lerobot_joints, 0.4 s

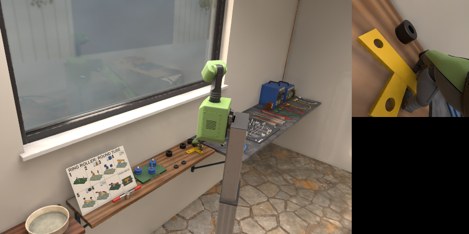R joints -21 45 57 -18 46, 232 -633 -2, -18 -31 -93, 87 -50 0, 30, tips 15 16 107, 16 78 107, 6 44 75, -10 40 66. Torso joints 926. Base. Camera -135 1522 1243, 24 -89 -40, -96 -28 5
{"j1.pos": -21.4, "j2.pos": 44.7, "j3.pos": 57.2, "j4.pos": -18.5, "j5.pos": 46.4, "grip.pos": 31, "thumb_x.pos": 14.9, "thumb_y.pos": 16.1, "thumb_z.pos": 106.8, "index_x.pos": 15.9, "index_y.pos": 78.2, "index_z.pos": 106.9, "middle_x.pos": 5.9, "middle_y.pos": 43.8, "middle_z.pos": 74.5, "ring_x.pos": -9.9, "ring_y.pos": 40.4, "ring_z.pos": 66.4, "t1.pos": 926.0, "forward.pos": 0.0, "left.pos": 0.0, "turn_left.pos": 0.0}

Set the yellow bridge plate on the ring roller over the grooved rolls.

{"j1.pos": -20.9, "j2.pos": 44.3, "j3.pos": 56.2, "j4.pos": -17.9, "j5.pos": 45.9, "grip.pos": 7, "thumb_x.pos": 17.2, "thumb_y.pos": 31.1, "thumb_z.pos": 103.7, "index_x.pos": 18.7, "index_y.pos": 63.9, "index_z.pos": 103.5, "middle_x.pos": 5.9, "middle_y.pos": 43.7, "middle_z.pos": 71.5, "ring_x.pos": -9.9, "ring_y.pos": 40.4, "ring_z.pos": 63.4, "t1.pos": 925.5, "forward.pos": 0.1, "left.pos": 0.0, "turn_left.pos": 0.0}
